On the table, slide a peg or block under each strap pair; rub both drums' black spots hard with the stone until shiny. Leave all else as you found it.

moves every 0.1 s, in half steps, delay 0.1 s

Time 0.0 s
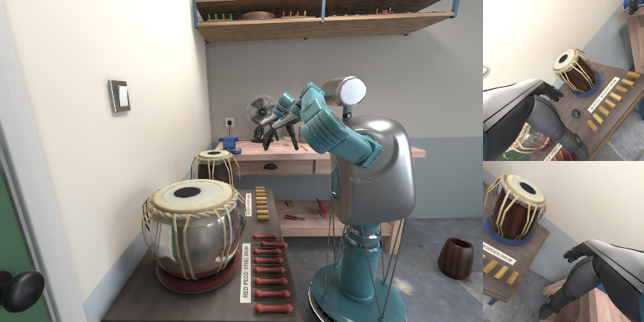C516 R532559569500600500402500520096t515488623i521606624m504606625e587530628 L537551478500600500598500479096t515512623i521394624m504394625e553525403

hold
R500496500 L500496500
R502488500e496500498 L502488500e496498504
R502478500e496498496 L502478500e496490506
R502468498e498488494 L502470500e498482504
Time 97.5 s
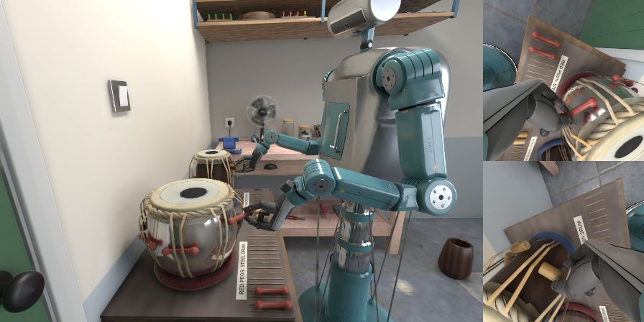C516 R492586526410516459512598512010t516528624i515563626m507544563e602566536 L501581401412513545491401510001t516464624i516441625m507456563e612564388

hold
hold
hold
R500502502503500503500 L498500500500498502500
R495502503507500506500 L492500498
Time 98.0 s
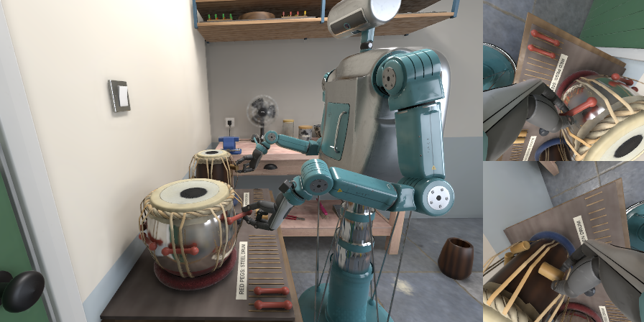C516 R492586526410516459511598513010t516528624i515563626m507544563e603566536 L501581401411513545491401510001t516464624i516441625m507456563e612564388

R490502508 L484500490498498501500
R484500514501502502500 L473500477
R480500522 L465502466
R478500523 L460500463
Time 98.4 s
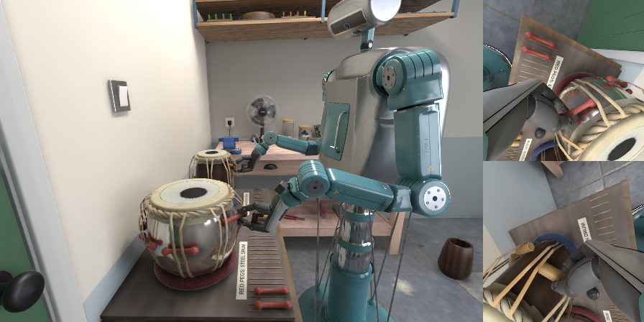C516 R489586529410515460509598515010t516528624i515563626m507544563e601566537 L496581397411512544492401511001t516464624i516441625m507456563e607564387

R478502523t501516495m500501499 L462502463
R482508520e482496520 L469508469
R490520514 L481522477
R498532510 L493534486
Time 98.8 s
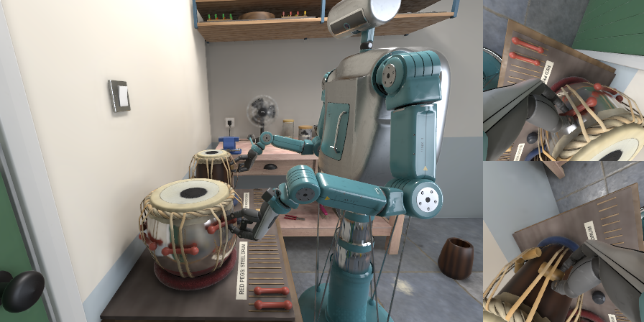C516 R485588533409515460509598515011t515529624i515563626m507545562e597565540 L489583391411512544492401511001t516464624i516441625m507456563e601563383

R501540504 L500540494
R503540503 L502540499
R504532501 L502532500
R501522502 L500522500
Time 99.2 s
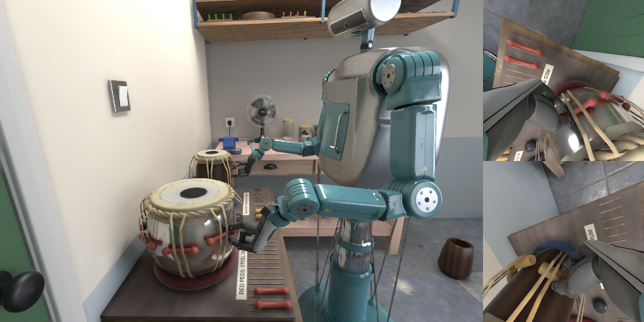C516 R485596533409515460509598515011t515529624i515563626m507545562e598565539 L489591390411512544492401511001t516464624i516441625m507456563e601564385

L500510500
R500502500 L500504500
hold
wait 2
Re501496513
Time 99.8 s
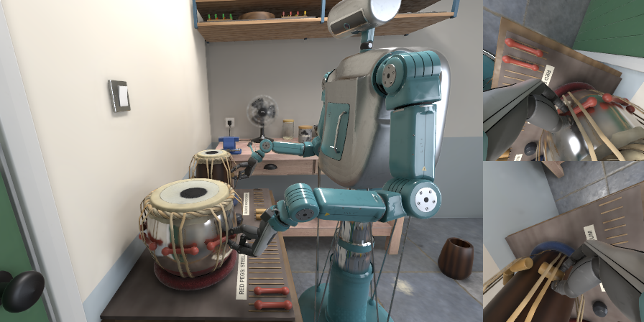C516 R485597534409515460509598515011t515529624i515563626m507545562e598565539 L489592390411512544492401511001t516464624i516441625m507456563e601564385

Re501494527
Re501492537
Rt500509498i501491498 Lt501496499i501503499
R500502500t500501500i500499500 Lt500499500i500501500
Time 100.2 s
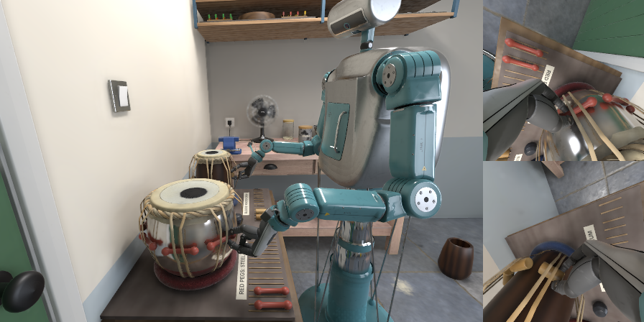C516 R485597534409515460509598515011t515529624i515563626m507545562e599564545 L489592390411512544492401511001t516464624i516441625m507456563e601564385

Rt500499500i500501500 Lt500501500i500499500
Rt500498500i500501500 Lt500502500i500499500
Rt500498500i500502500 Lt500502500i500498500
Rt500498500 Lt500503500i500497500
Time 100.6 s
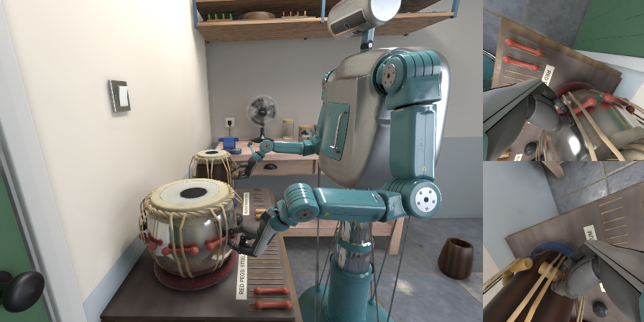C516 R485597534409515460509598515014t515526624i515565626m507545562e599564545 L489592390411512544492401511004t516466625i516439625m507456563e601564385

Rt500496500i500505500m500500502 Lt500504500m500500501
Rt500497500i500504499m500497505 Lt500504500i499498500m500501505
Rm500498508 L500502500m500501504
Rm499499508
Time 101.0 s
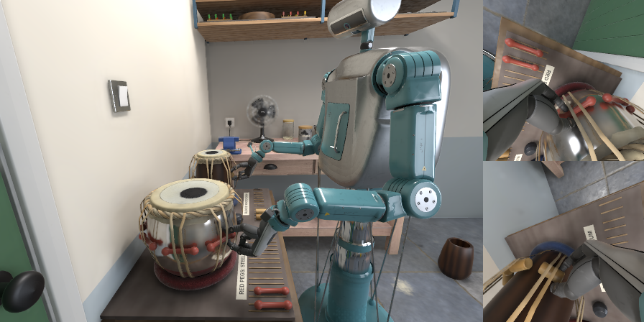C516 R485597534410515460509598515019t515523624i515569626m507544565e599564545 L489592390411512544492401511008t515470625i516436625m507456565e601564385

R510500501m499501506 L510500501m500502504
R528498503504500501500m500500502 L529496499498500501500
R547500487510502502500m500500502 L549494517491502504500m500501503e554500506
R558502451521508505500e565510447 L558488554482502508500m500500502e570502526
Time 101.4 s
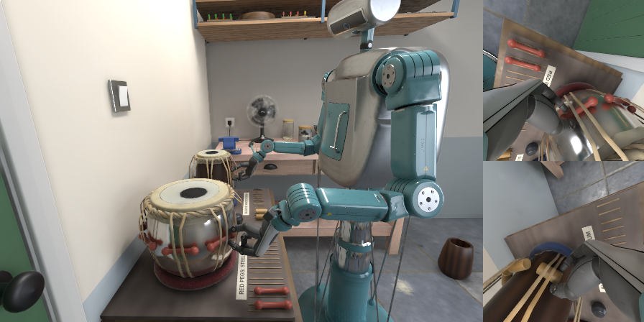C516 R489597534409515461509598517019t515523624i515570625m506543573e604564544 L493592390411513544492401513008t515471624i515436625m507459570e607564385

R552502416527512507500e563510407 L556484587476504512500i500499500e571500537
R533500403527512509500e543506387 L544480604474504514500m500499502e558502554
R507500407521508507500t500501500e515502409 L525482603476504512500e536504571
R485500428e485502453 L504488596485502509500e509508577
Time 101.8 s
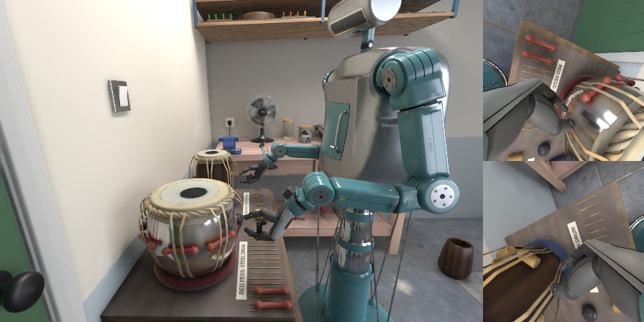C516 R498598517406517470506594533019t515523624i515570625m506543574e613566524 L504589408411513544501404530009t515471624i515435625m507458572e619564396

R468500457504502501500e466504487 L484494572m499499501
R461500482e459504500 L468498537498500501500m499499501
R467500502 L467500502
R482500522500496500500 L480500472i500501500m500499501
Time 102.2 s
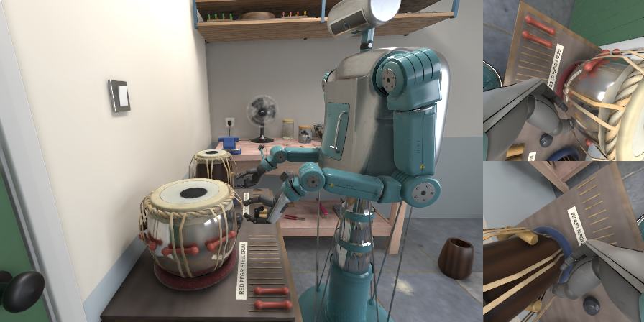C516 R492598510405517472506593536018t515524624i515570625m506543574e606566523 L500588420411513543503406534010t515471625i515435625m506457573e615566404

R497500536500494500500 L495500455
R503500544500494500500 L500500444
R498500547502494500500 L495500437
R492498554504494501500 L491502432i500496501
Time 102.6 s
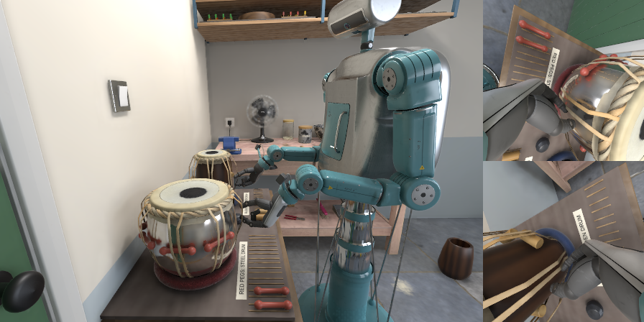C516 R491598514407517468505594535018t515524624i514570625m506543574e605566528 L499588414411513544503406534008t515471625i515439625m506456574e614566400

R489498557502494500500i501501501e493492558 L486500434i499494501e489492448
R486498554502494500500e489492557 L481500437i499493501
R482496553503494503500e486492548 L477502436i499492502
R479498548503494503500i502502500e486494530 L474500440498500500500e476496473
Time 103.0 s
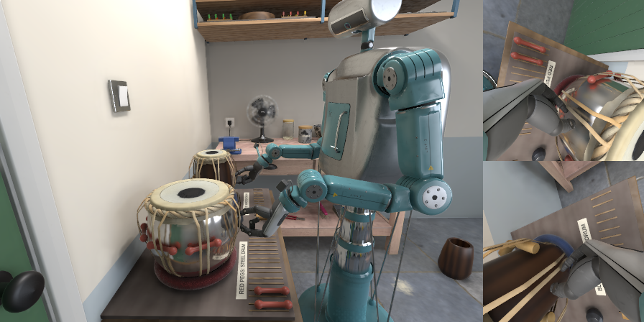C516 R490598524408517463503594535018t515524624i514569626m506543574e604565540 L497588401411512544503406534008t515471625i515438625m506456574e612564388

R476498545504496501500e484496514 L471500443i499492502e472496479
R475496541504498501500e484498506 L471502451
R482498530e487500503 L476502463i500493501
Ri502503501
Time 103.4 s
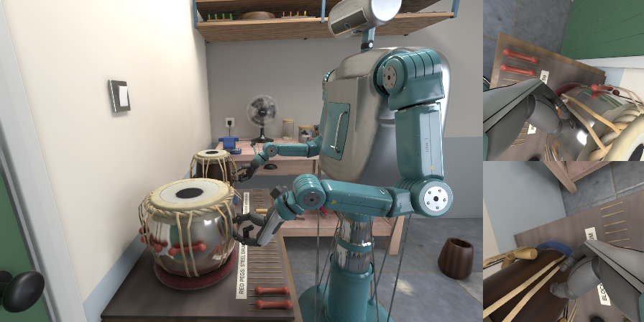C516 R487598530410517460502593535018t515524624i515569625m506543574e601565542 L492588391411513544503406534010t515471625i515436626m506456574e607563384

Li500493500
Ri502503501
L499502496
Ri500502500
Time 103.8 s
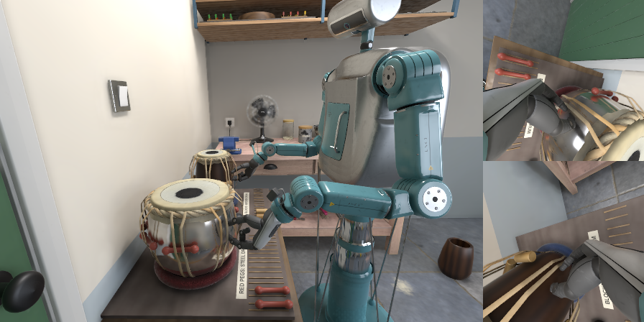C516 R486598532410517461502593536018t515524624i516570626m506543574e601565542 L491587390411513544504406534011t515471625i515434625m506456574e606563384

Li500497501
hold
Li499500500
Li499501500
Ri499500500 Li500502500
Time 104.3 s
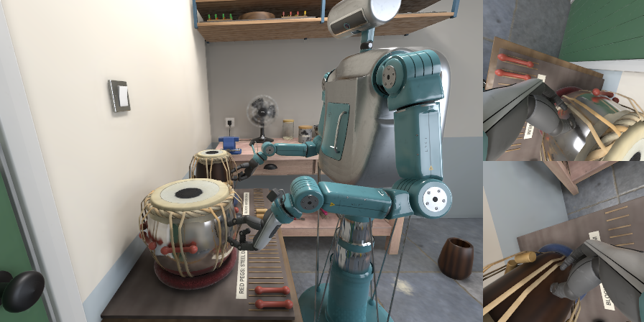C516 R486598532410517461501593537019t515524624i516572626m506543574e601565542 L491588389411513544503406534012t515471625i515431626m506456574e606563384

R504500499 L506500500i500503500
R530500497i499499500 L530500497498500500500
R552500491505496497500 L550500492493502496500i500503500
R554498475517492490500 L548498490482508489500
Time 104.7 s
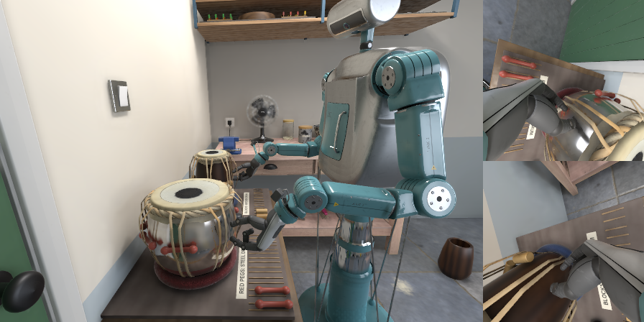C516 R490598532410517461502593537019t515524624i515571626m506543574e603565542 L494588389411514544503407535011t515471625i515434626m506456574e609563383

R541498459525486484500i500499500 L534498490473512485500
R533500451530484481500e501502488 L523502489470514482500i500500499
R531502450530484479500e495502488 L523506491468514481500
R531504450530484479500e489504485 L525508490468514481500
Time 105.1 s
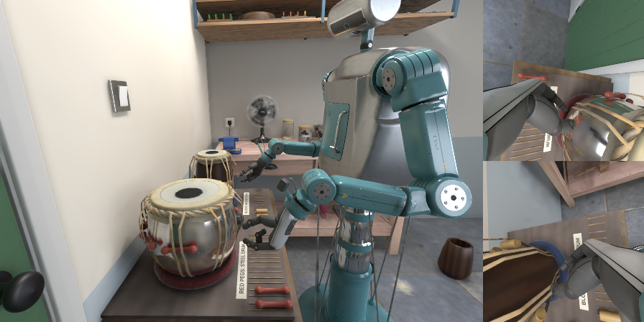C516 R500598522418538457509582556019t515524624i515571626m506543574e608565539 L503589387419535546496417555010t515471625i515436625m506456574e613561378

R529506450530484479500e487504480 L523510489468512481500
R530508448530484479500e485504478 L521514489468512481500
R530510448530484479500 L520514493466514481500
R531514450530484479500 L524518494468514481500
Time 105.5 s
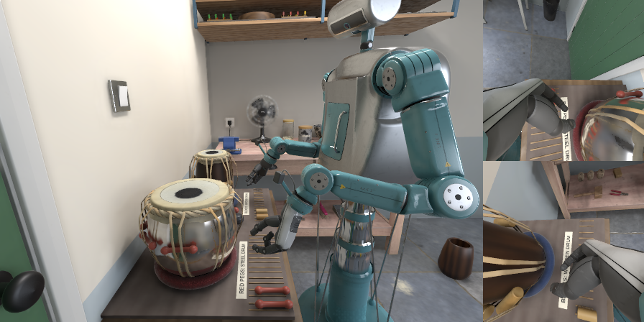C516 R506600513428556459512569572019t515524624i515571626m506543574e606566536 L507592385427553543492431572010t515471625i515435625m506456574e612559375

R531516450530484479500 L523522491468514481500e492492482
R530518448530482481500 L523526491468512481500e490492483
R530520448530482481500 L521528491468512481500
R530522448530484479500 L522532493468514481500
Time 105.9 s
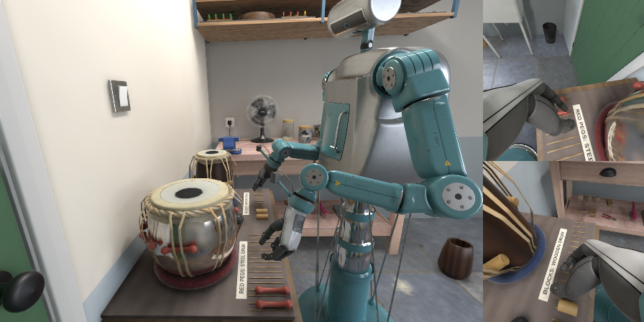C516 R513605503443574465511549586019t515524624i515571626m506543574e602566530 L513597383440572535491451587010t515471625i515435625m506456574e610558371

R530524448530484479500 L522534493468514481500
R530526448530484479500 L522538493468514481500
R527528451528486480500e472496466 L522540493468512481500
R523524458523488483500e466496479 L522542493468512481500
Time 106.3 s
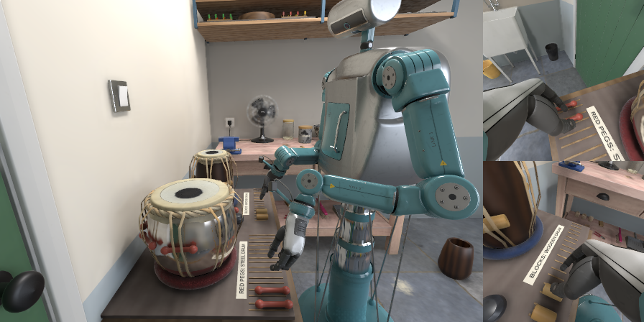C516 R520610492458588477507528596019t515524624i515571626m506543574e598566522 L518605381453586521496474596010t515471625i515435625m506456574e608557370

R518520470518490488500e469496490 L522542495469512484500
R510510484e483496496 L517538496474510487500
R503502495502498499500 L513530497482508489500
R500500500 L506516500491504494500
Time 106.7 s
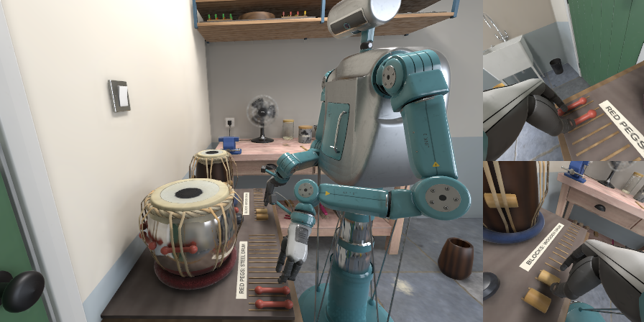C516 R523614487465593485503517599019t515524624i515571626m506543574e592565518 L523614379465593505502495600010t515471625i515435625m506456574e606558372

hold
hold
hold
hold
R500516500e493500504 L500514500
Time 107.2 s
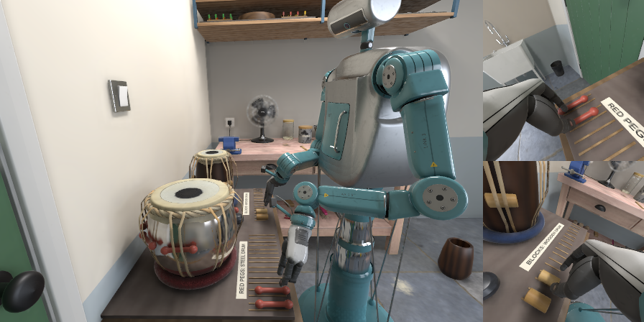C516 R523614487465593485503517599019t515524624i515571626m506543574e592565518 L523615379466594504502496600010t515471625i515435625m506456574e606559372

R500532500500502500500e491500504 L500530502
R498540500e492500500 L500538502
R500540500e491498502 L500538500
R500532500e491498502 L500532500
